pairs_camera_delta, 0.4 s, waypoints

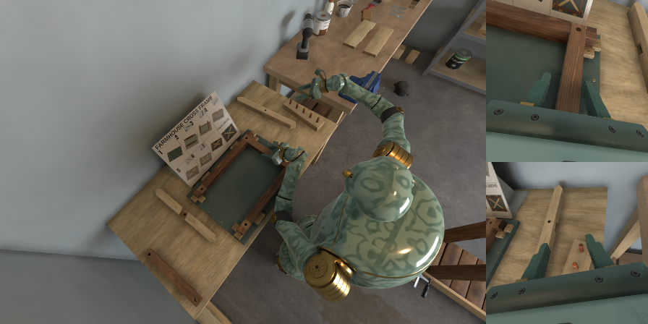R 311 -380 1193, -75 4 66, 31 -86 41, 60. L 128 -54 1133, -55 -13 82, 63 -71 31, 54. Base. Camera 1912, -5 -45 -89

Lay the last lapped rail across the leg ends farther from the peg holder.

R: position x=+0 y=+0 z=+0 | L: position x=-71 y=+85 z=-58 rotation rx=+0.0 ry=+0.0 rz=-0.3 | base forward=+0 left=+0 turn_left=+0.0
